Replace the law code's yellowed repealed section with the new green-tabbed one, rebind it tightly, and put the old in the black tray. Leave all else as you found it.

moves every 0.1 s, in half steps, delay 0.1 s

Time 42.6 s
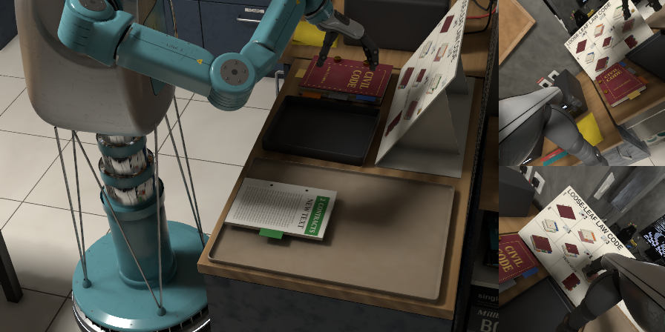C539 R540737630500600500599500490096t515488623i521606624m504606625e477710573 L499734726500600500401500510096t515512623i521394624m504394625e428722771

hold
B503502494
B510505479
B519509462
B525513450
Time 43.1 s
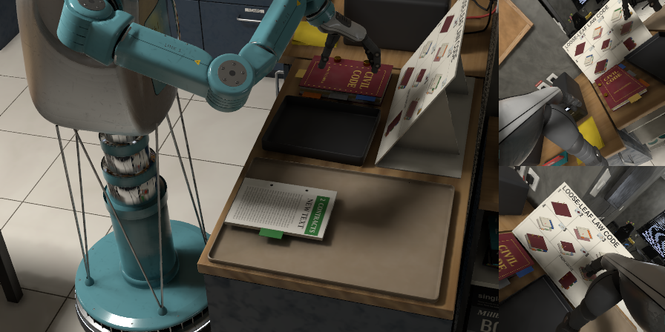C539 R541736625500600500599500485096t515488623i521606624m504606625e477710572 L505734723500600500401500515096t515512623i521394624m504394625e433722770

B526513448
B522511455
B514508469
hold
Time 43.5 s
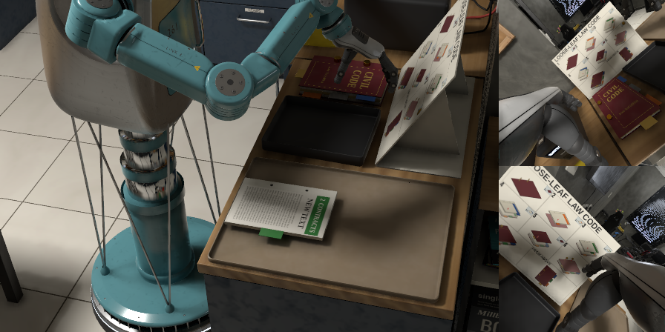C539 R548737608500600500596500471096t515488623i521606624m504606625e476710565 L527734710500600500404500529096t515512623i521394624m504394625e462722768

hold
hold
hold
hold
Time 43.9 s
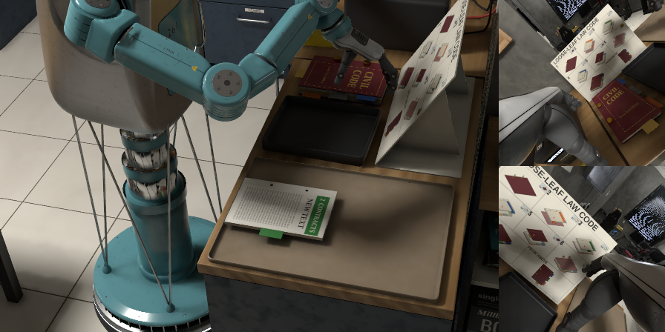C539 R548737607500600500595500470096t515488623i521606624m504606625e475710564 L527734709500600500405500530096t515512623i521394624m504394625e466722767

hold
hold
hold
R500498500 L500506500
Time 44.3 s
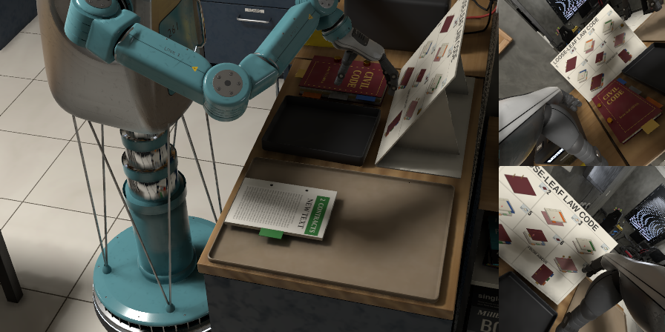C539 R548737607500600500595500470096t515488623i521606624m504606625e475710564 L527734709500600500405500530096t515512623i521394624m504394625e466722767

Re507508498 L503516500e500506506
Re513516498 L503524500e504510508
Re515520497 L506534500500500503500e506522505
Re515518497 L506540500e507530501
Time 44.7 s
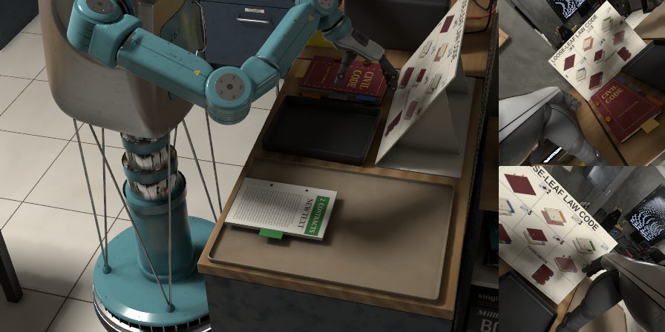C539 R548737607500600500595500470096t515488623i521606624m504606625e476712564 L528738709500600500405500530096t515512623i521394624m504394625e466724768

Re517522499 L504546498502500504500e507536498
Re517522499 L504546498502500504500e507538498
Re517520499 L506544500500500503500e506536500
R500500500e517518499 L503540500500500503500e506532500
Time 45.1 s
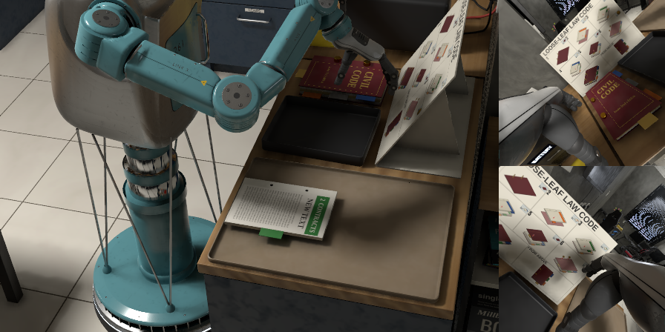C539 R548737607500600500595500470096t515488623i521606624m504606625e480716563 L529748709497600501405497530096t515512623i521394624m504394625e467731768

R500502500e513514500 L503530500500500503500e506524500
Re507510501 L503518500e504514498
L500508500
hold
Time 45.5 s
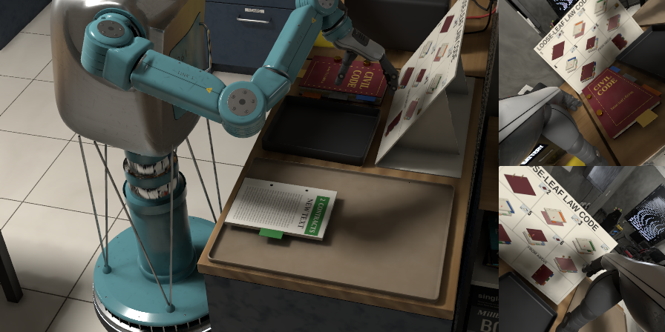C539 R548737607500600500595500470096t515488623i521606624m504606625e482720563 L529754709495600501405495530096t515512623i521394624m504394625e468736768

L500502500
hold
hold
hold
hold
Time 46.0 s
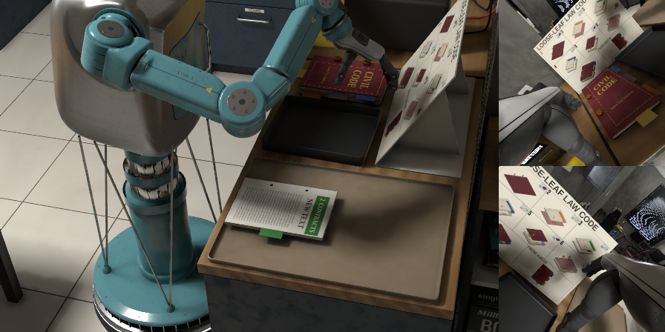C539 R548737607500600500595500470096t515488623i521606624m504606625e482720563 L529754709495600501405495530096t515512623i522395624m505394625e468737768

Li501500500m501500500
Li502500500
Li502500500m502500500
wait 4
R487510502504500498500e493502486 L511504493500512500500t500498501i500503501m500503500
R471522507508500496500e485510472 L523508488500524500500t500495502i500506502
R451538511514502496500e471532466 L529510488500528500500t500479504i500513503m500511501
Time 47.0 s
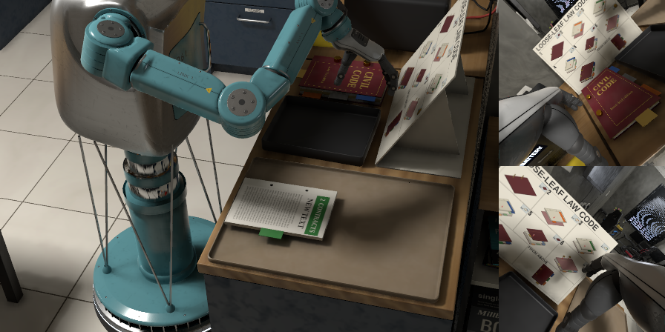C539 R547738608501600501595500470096t515488623i521606624m504606625e482720562 L530754709495600501406495533096t515512623i523395624m506394625e469736768

R437550515519502495500e460554467 L530510486498530499500t500496501i501505500m500504500
R428558518524502494500e450568466 L530510486498532499500t500498499m500504500
R423562517524502494500 L530510486498532499500i500499498m500504499
R426560516524502494500 L530510486498530499500t500500499i500503500
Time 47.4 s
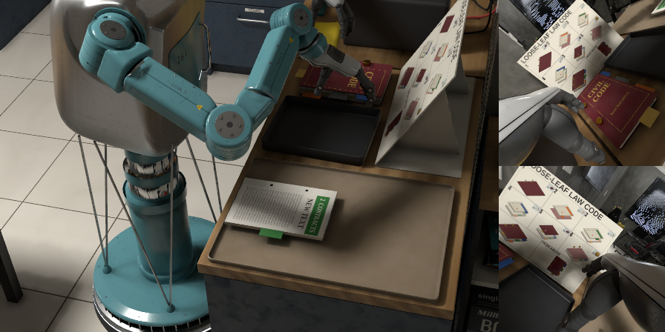C539 R535747611505599514595499469096t515488623i521606624m504606625e474730555 L536756706496600502415496553084t515502625i524404626m506401626e473734768

R432554516521502494500 L528510485498530499500t500497500i500505500m500505500
R447542513517502496500 L527510486498530499500t500495500i500505500m500505500
R464530509513502498500 L529510488498530499500i500504500m500505500
R481516505 L529510488498530499500t500496500i500505500m500505500
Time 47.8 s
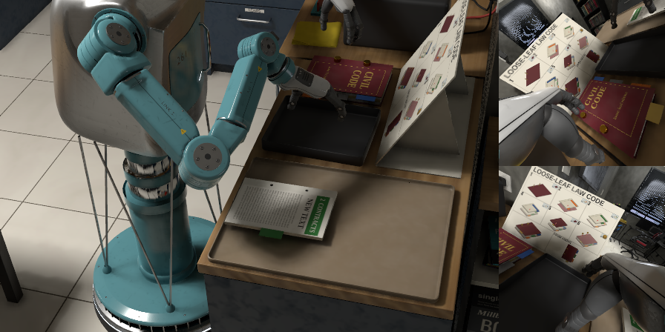C539 R521758615511595529594499467096t515488623i521606624m504606625e461743550 L542758702497600502430497571077t515500625i524408625m506408625e479732767

R493506502 L527510486498532499500t500496500i500505500m500505500
L530510486498530499500t500496500i500505500m500505500
L533512486498530499500t500494500i500505500m500505500
L534512484498530499500t500496500i500505500m500505500
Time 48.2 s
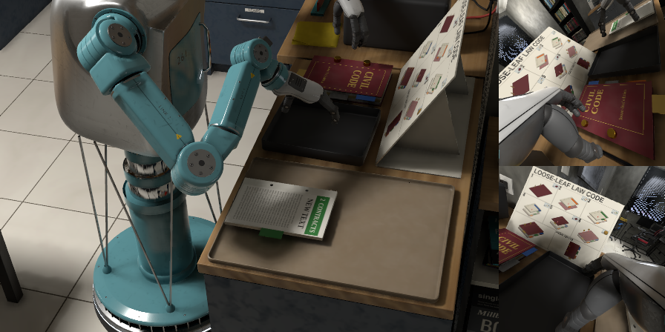C539 R518760616511594531594500467096t515488623i521606624m504606625e458745549 L549761699498600501448498585066t515495625i524414625m506414625e486733763

L531510485498530499500t500494500i500505500m500505500
L531510485498530499500i500505500m500505500
L530510486498530499500t500494500i500505500m500505500
L528510485498530499500i500505500m500505500
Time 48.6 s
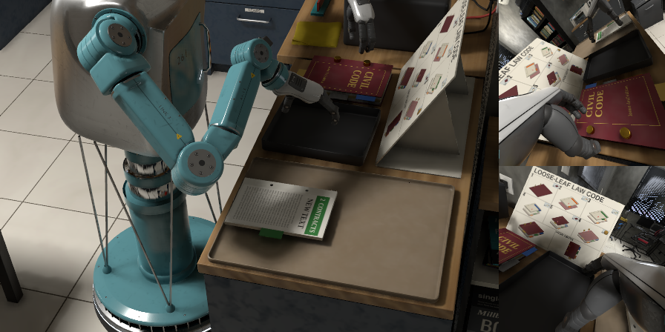C539 R518760616511594531594500467096t515488623i521606624m504606625e458745549 L556763696499600501468499595053t515489625i524420625m506420625e494735755

L524510487498526499500t500496500i500505500m500505500
L515506492500516500500t500496500
L507500498501506498500t500496500
Lt500498500i500502500
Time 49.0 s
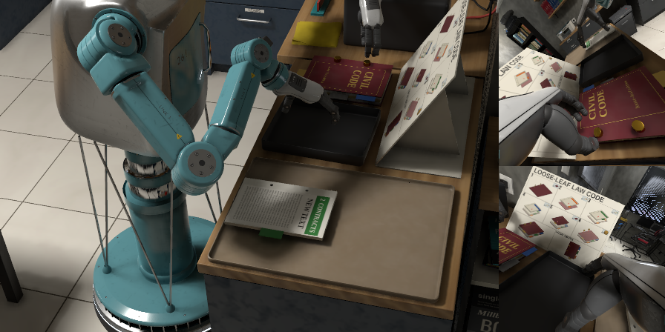C539 R518760616511594531594500467096t515488623i521606624m504606625e459745549 L561765693499600500486500599042t515484625i524426625m506426625e500736748

L499500502t500490498i500505499m500505499
Lt500498500i500501500m500501500
L500500500500506500500i500498500m500499500
L500502500500538500500
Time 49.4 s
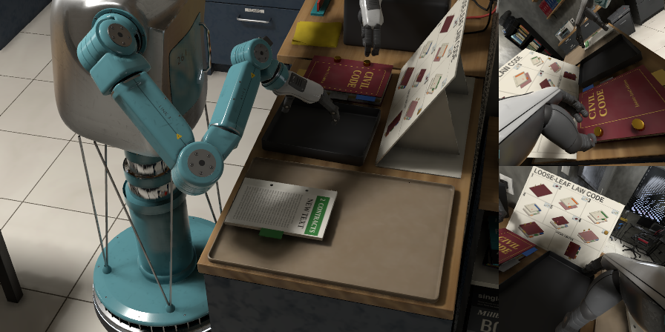C539 R518760616511594531594500467096t515488623i521606624m504606625e458745549 L561765693500600500487500599032t515477624i524430625m506429625e500736748

L501504498500574500500
L501504498499592502500
L500502497499596502500e563456438
L500502497500596500500e561436447
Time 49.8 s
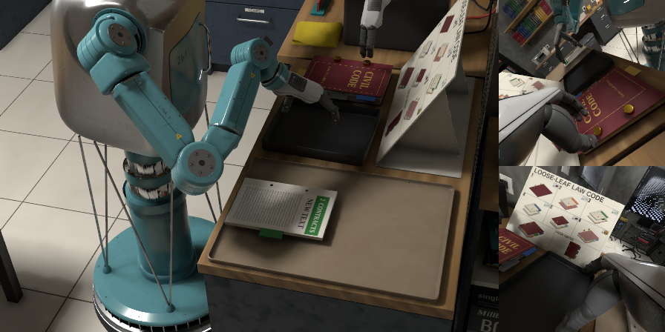C539 R518760616511594531594500467096t515488623i521606624m504606625e458745549 L561766693500600500531500595037t515479624i524427625m506427625e508733740

L501502498500596500500e555428447
L501502498500596500500e549430442
L501502498500596500500e540436440
L500502500500596500500e531440442
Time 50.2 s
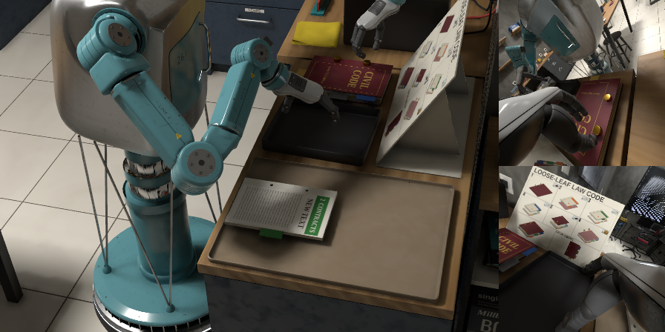C539 R518761616511594531594500467096t515488623i521606624m504606625e458745549 L561766693499600500586501551037t515479624i524427625m506427625e520719728

L500504500500596500500e523446448
L502504501501594498500e515454460
L500504500500588500500
L500502500500556500500
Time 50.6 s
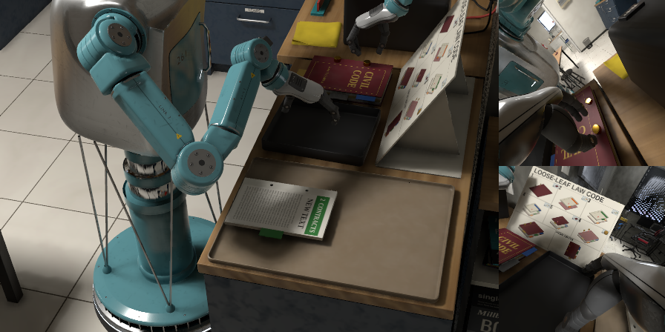C539 R518760616511594531594500467096t515488623i521606624m504606625e458744549 L561766693500600500599500483037t515479624i524427625m506427625e525707717

L500502500502522501500
hold
hold
L500502500500500500500
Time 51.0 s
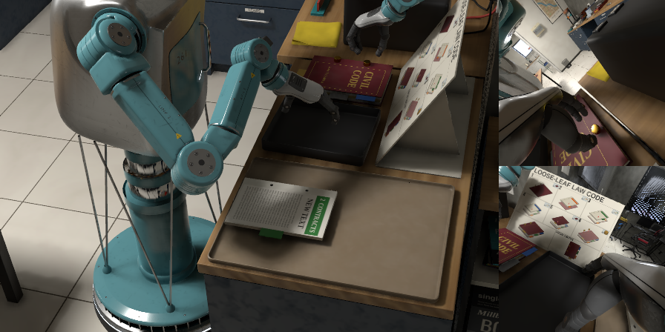C539 R518760616511594531594500467096t515488623i521606624m504606625e458744549 L561767693499600500591501458037t515479624i524427625m506427625e525706715

L499506502498508499500e502490504
L497508503498518499500e503484505
L497510503500520500500e500488503
R500500500 L499510502500512500500
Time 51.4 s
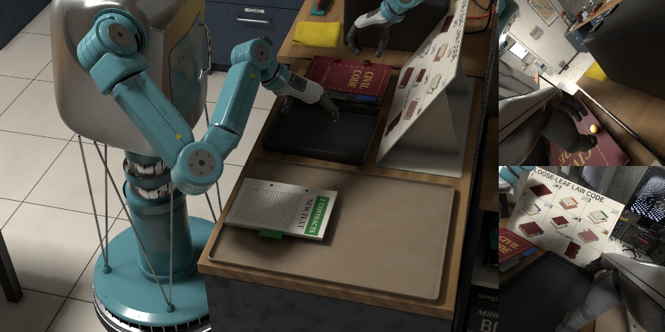C539 R518760616511594531594500467096t515488623i521606624m504606625e458745549 L561768693500600500588500453037t515479624i524427625m506427625e526705716

L499512502
L499512502500502500500
L500512500
L500512500
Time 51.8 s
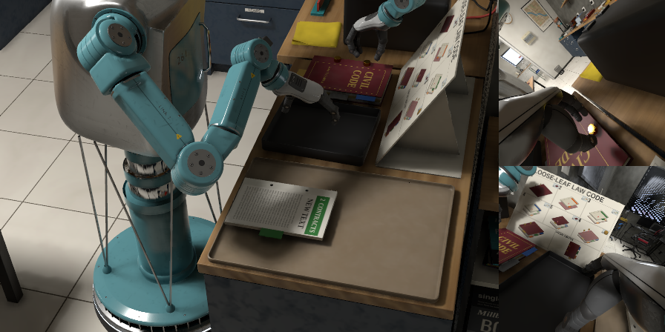C539 R518760616511594531594500467096t515488623i521606624m504606625e458745549 L560770693500600500585500448037t515479624i524427625m506427625e526705716

L500512500
L500512500
L500512500
L500512500
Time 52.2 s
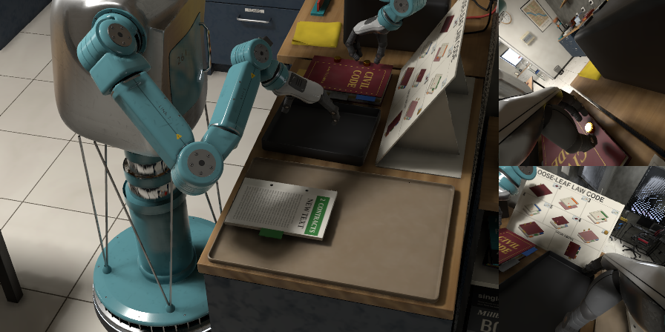C539 R518760616511594531594500467096t515488623i521606624m504606625e458745549 L561773693500600500585500447037t515479624i524427625m506427625e525706715

L500512500
L500512500
L500510500
L500500500
